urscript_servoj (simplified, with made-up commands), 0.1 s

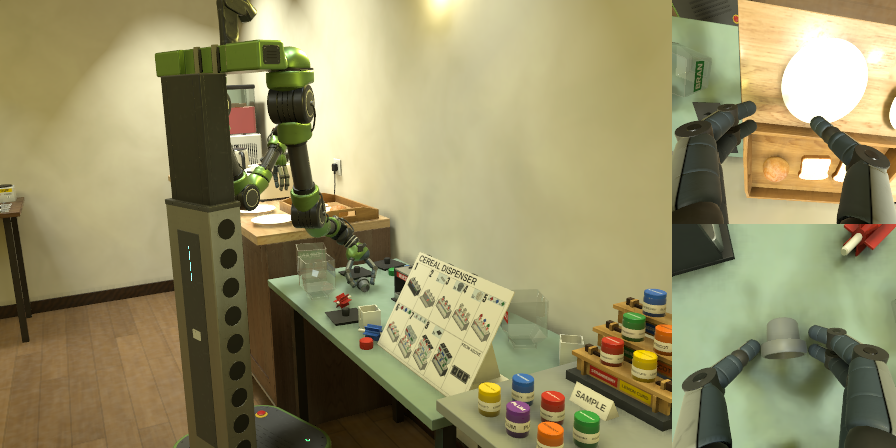R joints -30 12 63 -50 -82 -120, 465 -135 773, -26 -44 -86, -86 50 0, 53, tips 0 -36 146, 12 35 147, -12 35 147. L joints 11 16 120 -36 -109 -140, 505 368 1091, 0 0 -100, 32 95 0, 59, tips 0 38 145, 12 -38 146, -12 -38 147. Torso joints 705. Base. Camera -1152 -1649 1494, 68 70 -22, 71 -71 -4
right: servoj([-0.5262, 0.2139, 1.1011, -0.8672, -1.4254, -2.1006])
right: rq_move(147)
right: set_thumb([0.000, -0.036, 0.146])
right: set_index([0.012, 0.035, 0.147])
right: set_middle([-0.012, 0.035, 0.147])
left: servoj([0.1929, 0.2785, 2.0877, -0.6325, -1.8938, -2.4445])
left: rq_move(135)
left: set_thumb([0.000, 0.038, 0.145])
left: set_index([0.012, -0.038, 0.146])
left: set_middle([-0.012, -0.038, 0.147])
set_torso([0.705])
set_base([0.000, 0.000, 0.0000])

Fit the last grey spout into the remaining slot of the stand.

right: servoj([-0.5259, 0.2140, 1.0980, -0.8672, -1.4212, -2.0975])
right: rq_move(166)
right: set_thumb([0.000, -0.031, 0.146])
right: set_index([0.012, 0.030, 0.147])
right: set_middle([-0.012, 0.030, 0.147])
left: set_thumb([0.000, 0.039, 0.145])
left: set_middle([-0.012, -0.038, 0.146])
set_base([0.000, 0.000, 0.0002])
